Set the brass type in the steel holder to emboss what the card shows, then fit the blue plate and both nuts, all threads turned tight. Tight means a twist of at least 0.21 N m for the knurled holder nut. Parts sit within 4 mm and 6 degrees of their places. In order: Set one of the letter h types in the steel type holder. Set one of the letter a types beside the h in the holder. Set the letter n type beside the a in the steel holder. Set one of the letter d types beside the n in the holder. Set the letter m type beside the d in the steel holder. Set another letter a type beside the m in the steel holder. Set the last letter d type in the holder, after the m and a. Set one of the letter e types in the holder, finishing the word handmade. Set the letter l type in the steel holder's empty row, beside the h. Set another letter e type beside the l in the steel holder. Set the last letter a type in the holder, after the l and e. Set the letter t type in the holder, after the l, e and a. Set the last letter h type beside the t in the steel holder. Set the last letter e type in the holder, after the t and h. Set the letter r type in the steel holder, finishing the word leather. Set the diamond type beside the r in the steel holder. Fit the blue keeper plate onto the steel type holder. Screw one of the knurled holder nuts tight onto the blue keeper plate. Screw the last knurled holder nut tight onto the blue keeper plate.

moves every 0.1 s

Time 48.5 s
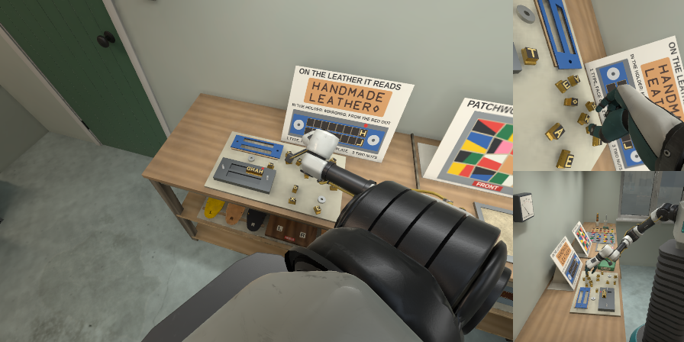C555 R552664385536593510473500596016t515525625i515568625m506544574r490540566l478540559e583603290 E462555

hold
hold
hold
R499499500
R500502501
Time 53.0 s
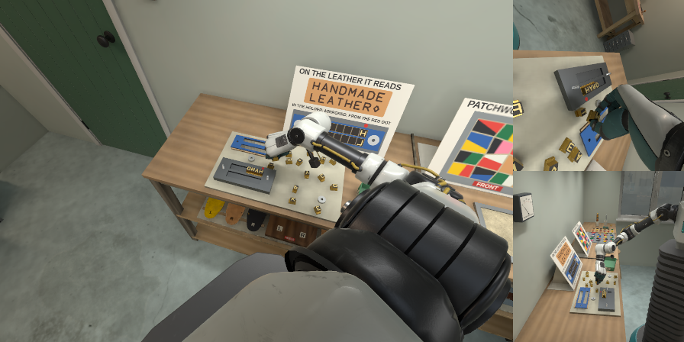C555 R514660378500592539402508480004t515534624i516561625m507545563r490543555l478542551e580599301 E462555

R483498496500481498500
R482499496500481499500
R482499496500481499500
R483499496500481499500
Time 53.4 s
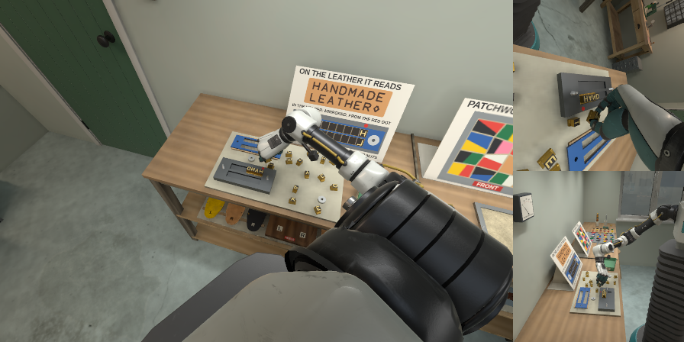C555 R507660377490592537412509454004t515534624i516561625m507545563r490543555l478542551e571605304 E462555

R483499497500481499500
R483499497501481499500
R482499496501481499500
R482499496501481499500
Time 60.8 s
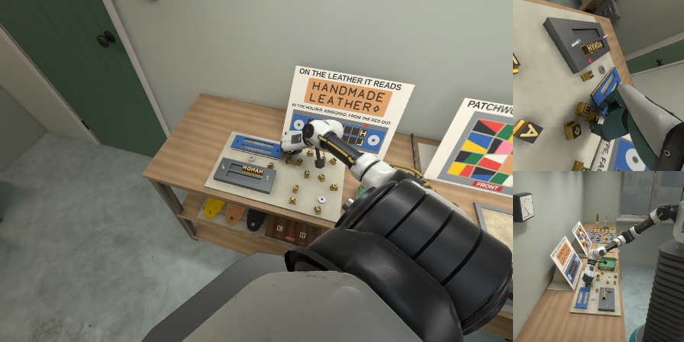C555 R530673394504593537400500509007t515530624i516561626m506543574r490540566l478540559e575602304 E462555

Rt501508497i501490496m500500499r500500498l501500499
Rt502514495i503484494m500500497r500500497l501500497
R499498499t501516495r500500497
R499496499t502518494i503484494m500500497r500500497l501500498
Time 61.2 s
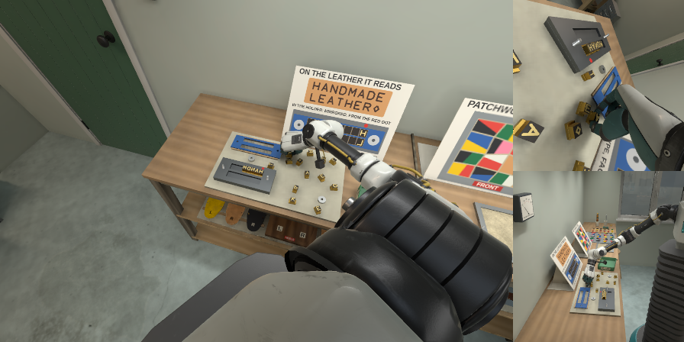C555 R530674394504593537400500509005t515531624i517559625m506543571r490540563l479540557e574602304 E462555

R499492499i502483493m500500497r500500497l500500498
R499488499t502518494i502482493m500500497r500500497l500500498
R499483499m500500497r500500497l500500498
R499479498
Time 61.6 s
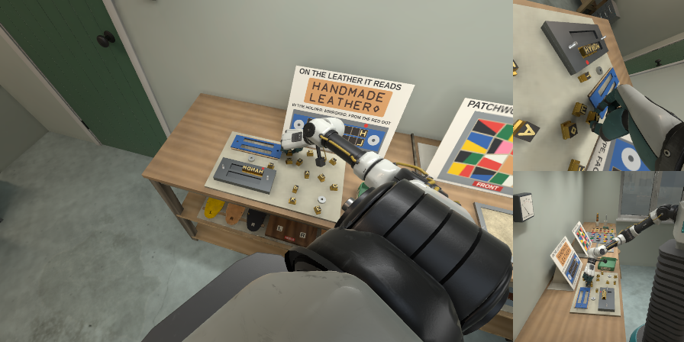C555 R530670394504593537400500509004t515532624i517559625m506543568r490540560l479540554e577600304 E462555

R495477497500496500500t503518494m500500497r500501497l500501498
R490478495500492499500
R484482493500487499500m500500497l500501498
R479487492500484499500
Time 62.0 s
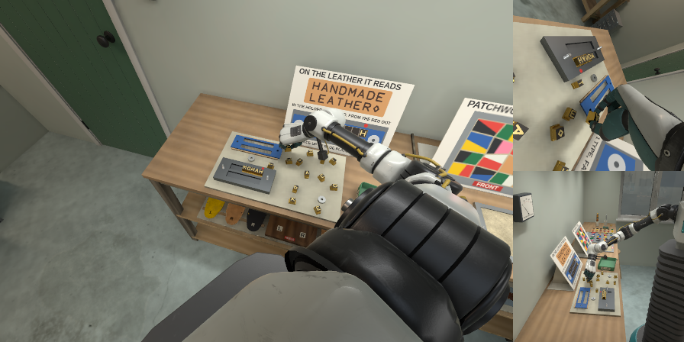C555 R527662392501593538400501499004t515532624i517559625m506543565r490541557l478541552e580595306 E462555

R476491491500482498500m500501498r499501499l500501499
R475495490500481498500
R476496489500480498500
R476497489500480498500m500501500r500502499
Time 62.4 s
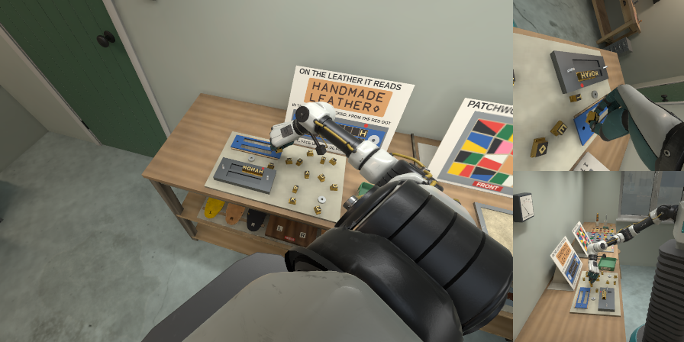C555 R518660389494593537403503476005t515532624i517559625m506544563r490541556l478542551e574599308 E462555

R476497490501480498500
R476498490501480498500
R476498490501480498500
R476498490501481498500
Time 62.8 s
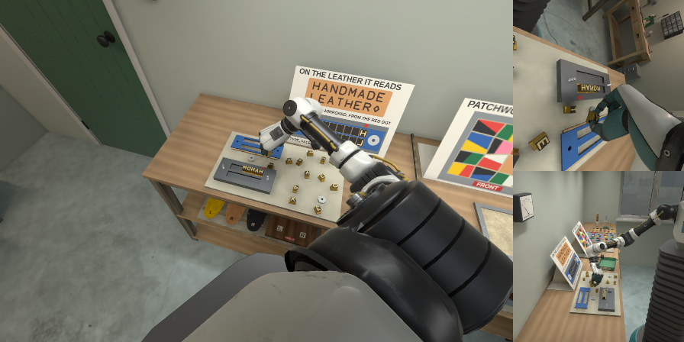C555 R507660384485592535416507447005t515532624i517559625m506545563r490543556l478542551e563605310 E462555

R476498490501481498500
R476499489501480498500
R476499489501480499500t504519494
R476499490501480499500
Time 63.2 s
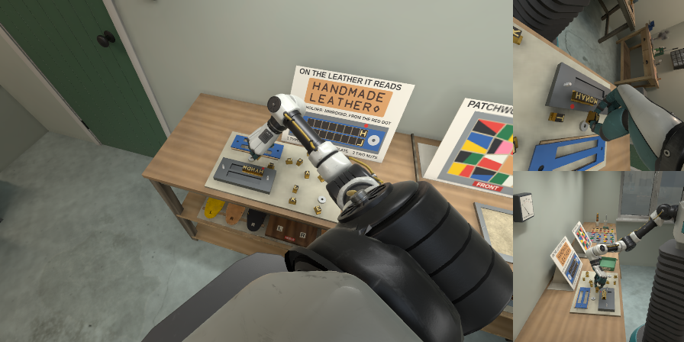C555 R497660380478592532434509426005t516532624i517559625m506545563r490543556l478542551e551609312 E462555

R476500490502480498500
R476500490502481498500
R477501490502482499500t502517494i501483493
R479503491501483499500
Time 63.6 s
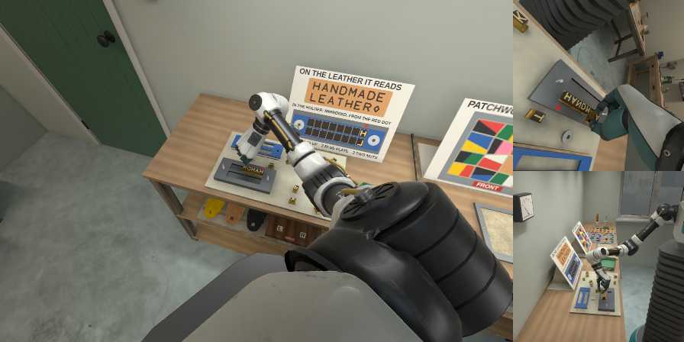C555 R488661377471592527457512411005t517532624i516559625m506545563r490543556l478542551e538611314 E462555

R483506492501486499500
R488506494501490499500
R494503496501495500500
R498500497500498500500
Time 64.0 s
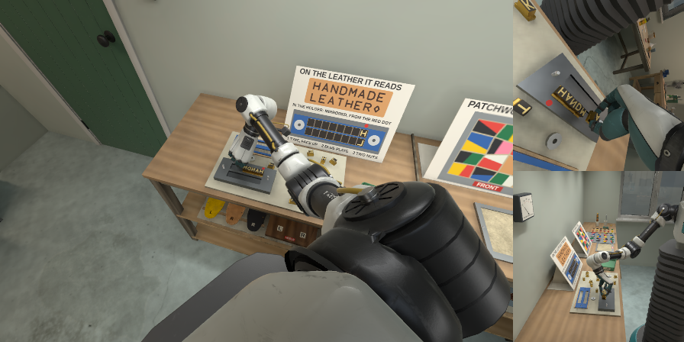C555 R482663374468592523471514405005t517532624i516559625m506545563r490543556l478542551e529611314 E462555

hold
hold
hold
R500502500501497500500
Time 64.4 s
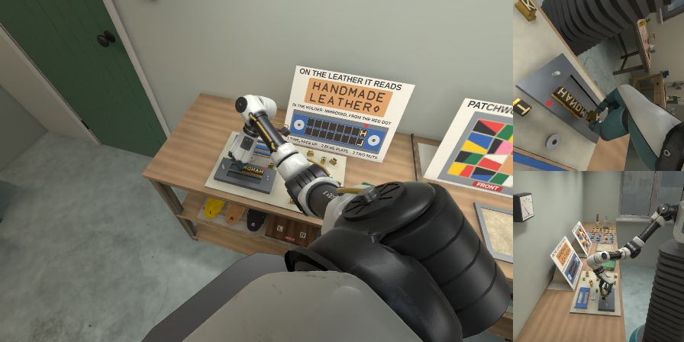C555 R482664374468592523471513405005t517532624i516559625m506545563r490543556l478542551e529611314 E462555

R500506500500495500500
R501508500500496500500
R501507499t501517495i503483494
R502506498
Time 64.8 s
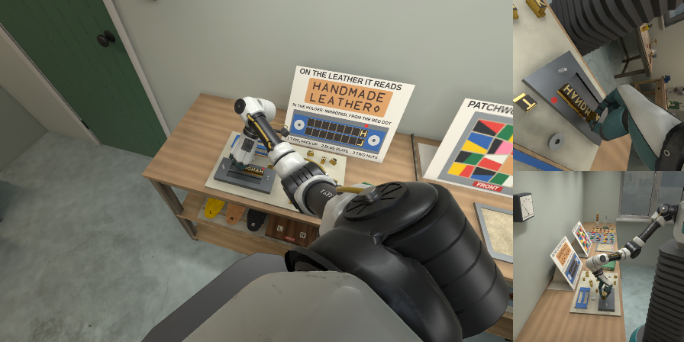C555 R483667375467592521476513404005t517532624i516559625m506545563r490543556l478542551e527610315 E462555

R501504497
R500502497t500515495i503484494
R499500496499500500500t500513496i502486495
R500500498496500501500t500512496i502487496
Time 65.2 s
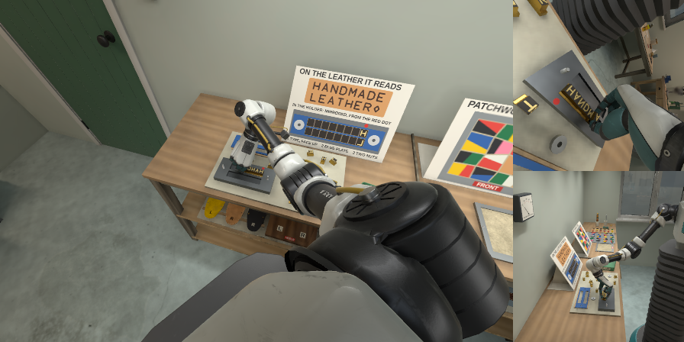C555 R483669374467592521476514404005t516532624i516560625m506545563r490543556l478542551e526610314 E462555

R501500501492500503500t501511497i502488496
R501502502491500503500
R501502502492500503500t500510497i501489496
R501500500
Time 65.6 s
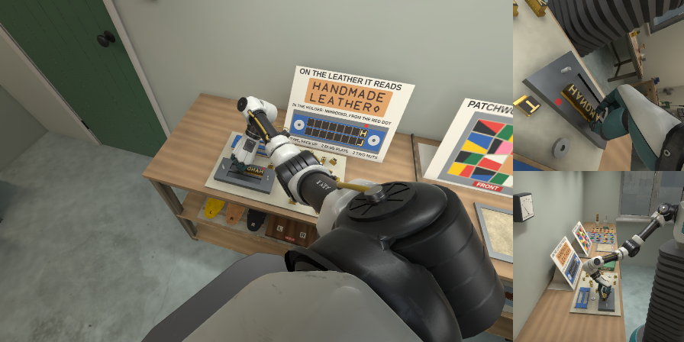C555 R483670374463592512476503403006t516532624i516560625m506545563r490543556l478542551e522604321 E462555

R502499499
Rt501512496i503486495
R501499499500500499500t501514495i502485495
R501499499t501515495i502484494
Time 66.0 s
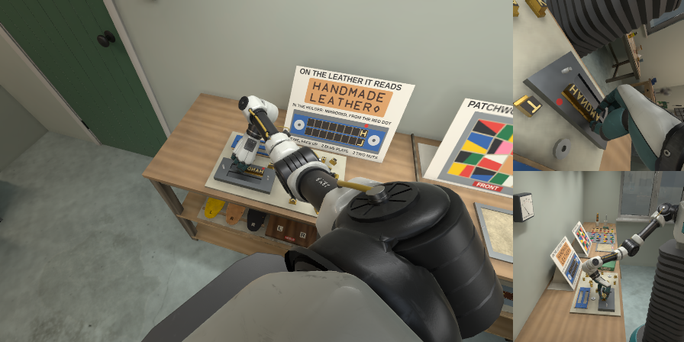C555 R483670375463592509476500403005t515532624i516560625m506545563r490543556l478542551e522603321 E462555

Rt501517494i503482493
hold
Rt501508497i502491497
Rt500499500i500500501
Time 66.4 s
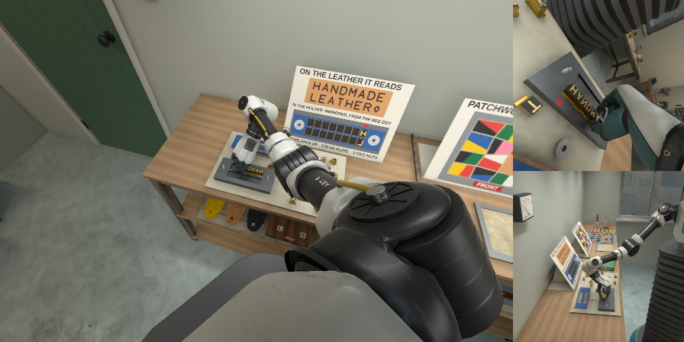C555 R483670375463592509476500403005t515532624i516560625m506545563r490543556l478542551e522603322 E462555

R500498499t500498500i500502500
R500496499t500497500i500504500
R500492498
R500486498t500499500
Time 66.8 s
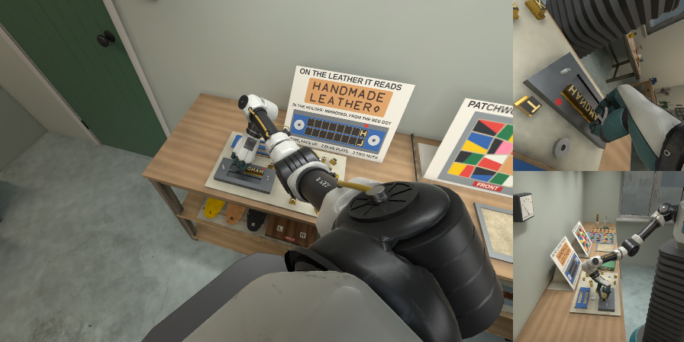C555 R483669375463592509476500403010t515529624i516564626m506545563r490543556l478542551e522604321 E462555

R503482498500502500500t500497501i499504500m500500502r500499502l500499501
R510481497499505498500m500499506r500498506l501498505
R518485495498509495500m500499504r500499504l500499504
R526490493498512493500t500499500m500499506r500497504l501498504
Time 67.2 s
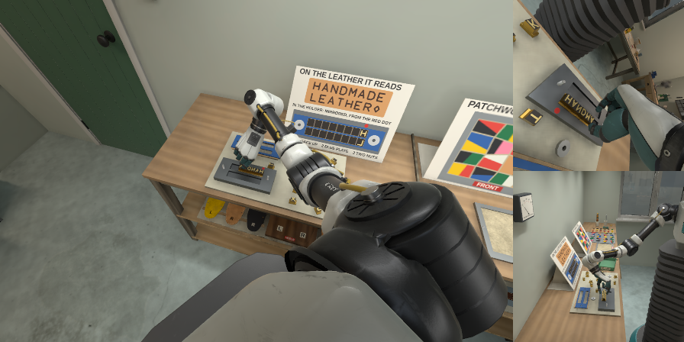C555 R489663374469594511467500406015t515526625i515568626m506544567r490541560l478540555e530606319 E462555

R530495492497514493500m500501504r500499505l501498503
R533496492496516493500m500501504l501499503
R534496493495517492500m500500502r500501503
R535497493495517492500m500500502l500500501
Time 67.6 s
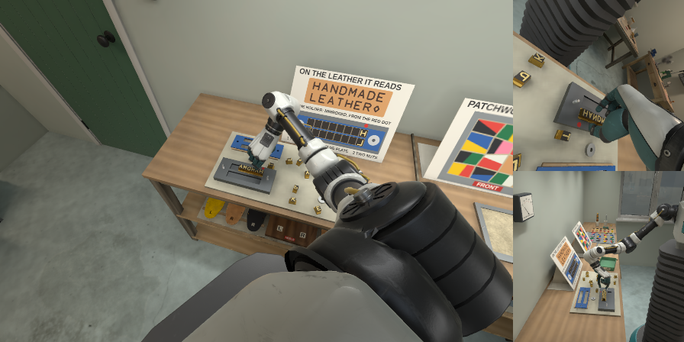C555 R501662372480597511449500414015t515526624i515568626m506544572r490540565l479539558e545608315 E462555

R534497494495517493500m500500502r500500501l500500501
R535497493494517493500m500500502
R535497494494517493500
R535498494494516493500
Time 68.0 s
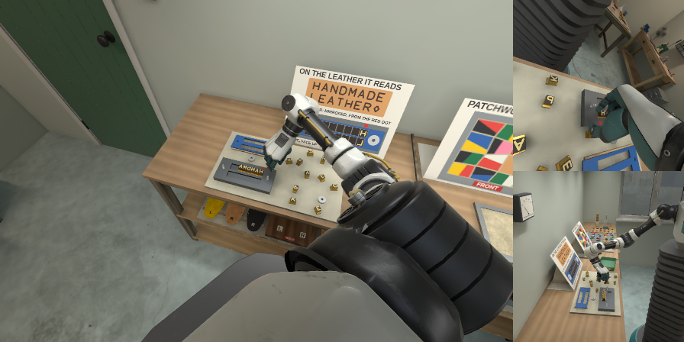C555 R516661369493599507430500429015t515526624i515568626m506544574r490540566l479539559e560604312 E462555

R535498494493517494500
R534498494492517495500
R535498494492517495500
R535499494492516495500
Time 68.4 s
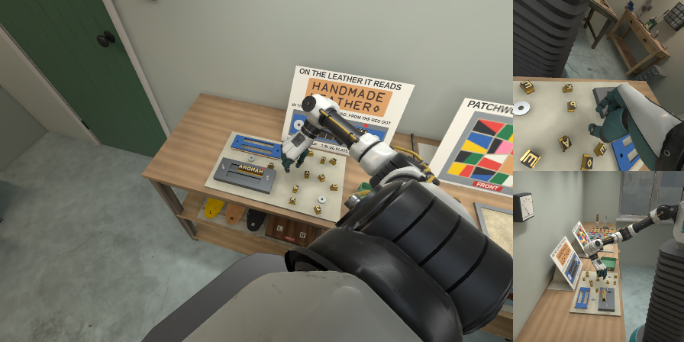C555 R532661367502600495413500450015t515526624i515568626m506544574r490540566l479539559e573597311 E462555

R535499494492516496500
R535499495492517496500
R536500495491517496500
R535500495491516497500
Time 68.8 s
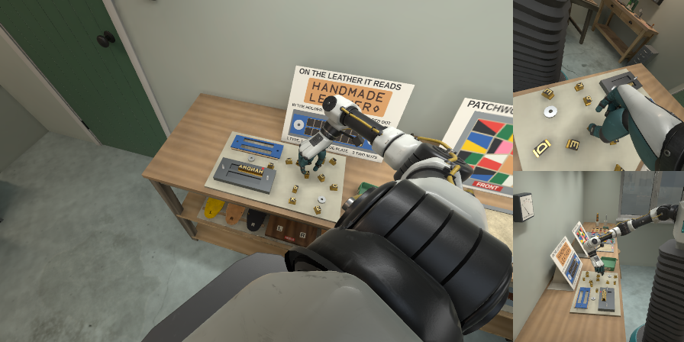C555 R547662364505598482404500472015t515526624i515568626m506544574r490540566l479539559e582588310 E462555

R536500495491517498500
R536500494491517498500
R535502494491516499500
R532505494492515499500
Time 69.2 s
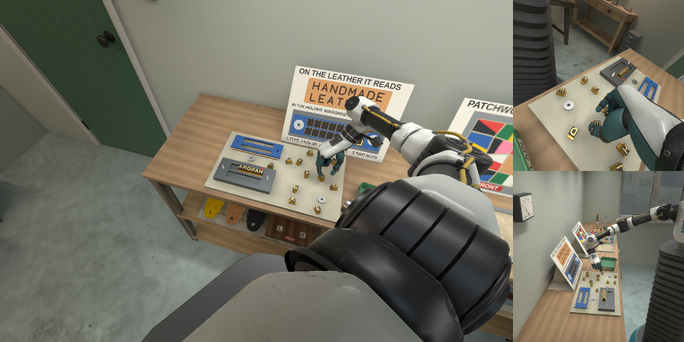C555 R562663362501595469400500495015t515526624i515568626m506544574r490540566l479539559e586583310 E462555

R527507495493513500500
R522508496494510500500
R513506497496506500500
hold
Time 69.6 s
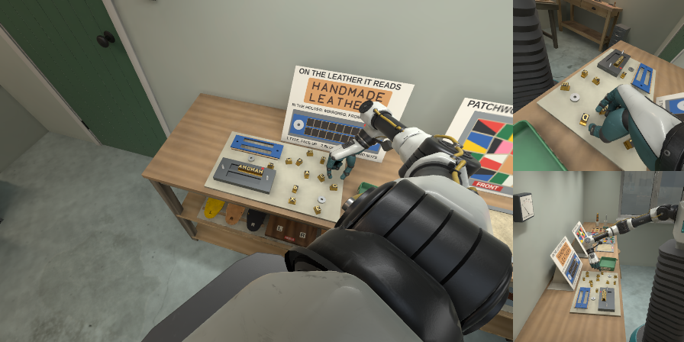C555 R570666361496593462400499508015t515526624i515568626m506544574r490540566l479539559e583585311 E462555

hold
hold
hold
hold
R498503491
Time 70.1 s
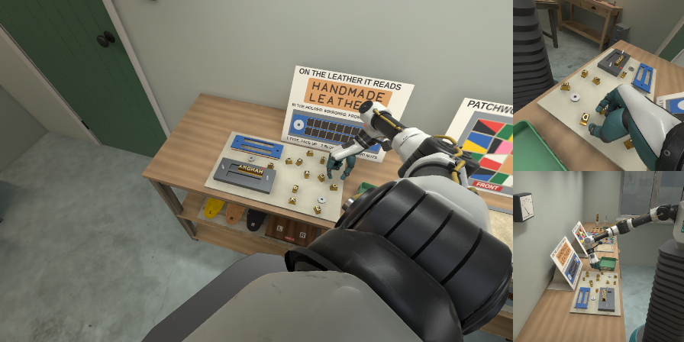C555 R570666361497593462400500508015t515526624i515568626m506544574r490540566l479539559e583585311 E462555

R496508485500499500500
R496511484
R497511489501499500500t500505500i501494500
R498510493
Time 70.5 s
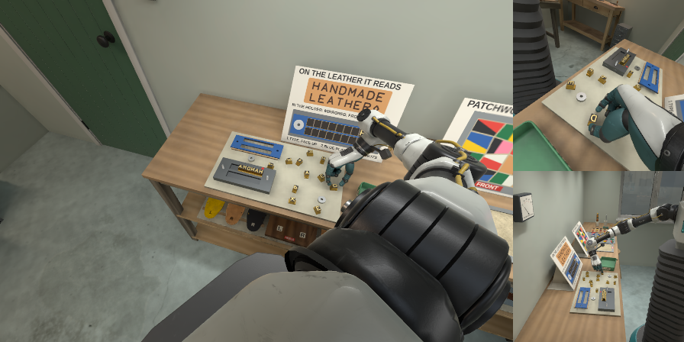C555 R569670357497593462400500507015t515526624i515568626m506544574r490540566l479539559e585586308 E462555

R498507497t500505500i501494500
R498503499t500500499i500498500
R498500499t500505498i500494498r500500499
Rt501512496i502487495m500500497r500500497l500501498
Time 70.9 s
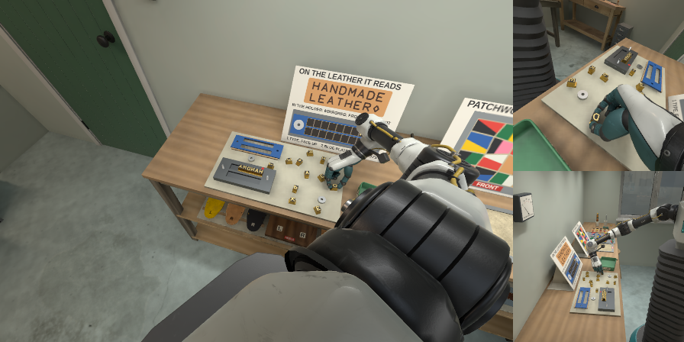C555 R569674356497593463400500506007t515531624i516561625m506544574r490540566l479539559e584588308 E462555

R499498499t502519494i503481493l501500497
R499497499m500500497r500500497l501501497
R499496499m500500497r500500497l501501498
R499492499m500500497r500500497l501501498
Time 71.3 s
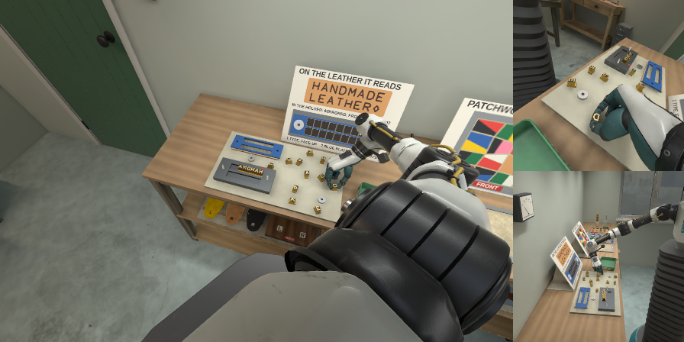C555 R569673356497593463400500506005t515532624i516559625m506544570r490540562l479540556e584588308 E462555

R499487499m500500497r500500497l500500498
R499481499
R499478500m500500497r500501497l500500498
R495476504500504499500
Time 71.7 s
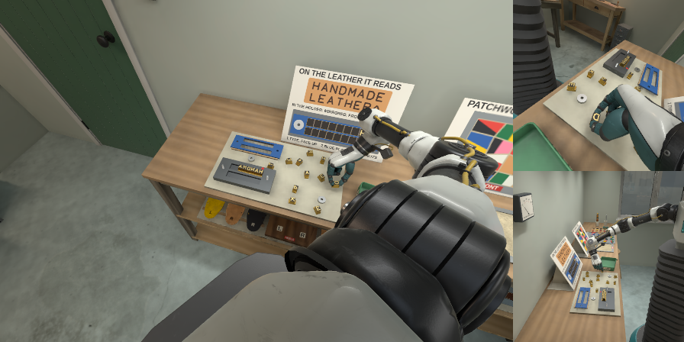C555 R569668356498593463400500506005t515532624i516559625m507544567r490540559l479540553e588582308 E462555

R489478509500508499500
R483482515499513499500m500500497r499501499l500501499
R479487520499516499500
R476492523500519499500
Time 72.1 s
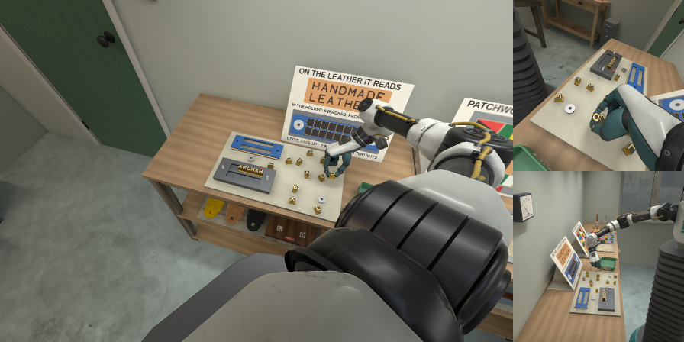C555 R563661362493593463403502522005t515532624i516559625m507544563r490542557l478541552e590575309 E462555

R474495523500520499500i503484494m500501499r500501499l500501499
R474496522500520499500
R473497521500520499500
R472497519500520499500
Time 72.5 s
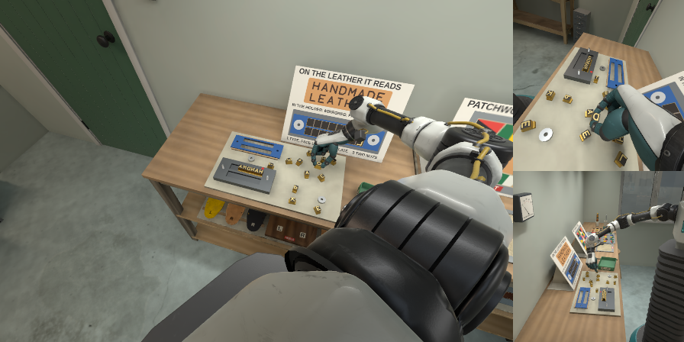C555 R552660372485593465413504548005t515532624i517560625m507545562r490542556l478542551e590576309 E462555

R471497517499520498500
R470497515499520498500
R469498514499520499500
R468499511500521499500
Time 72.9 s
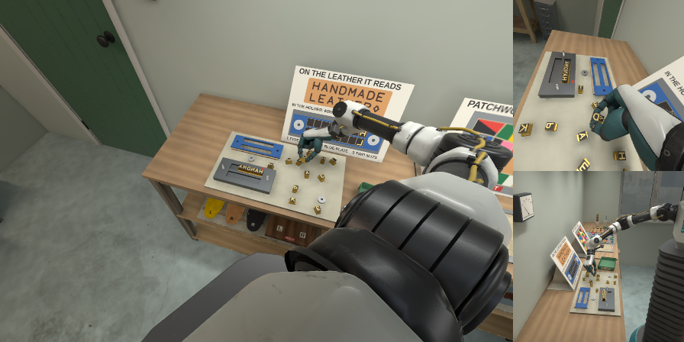C555 R540660379477592469430507571005t515532624i517560625m507545562r490542556l478542551e590579308 E462555

R467498509500520499500
R465498506499520499500
R464498505499520499500
R462499502499521499500
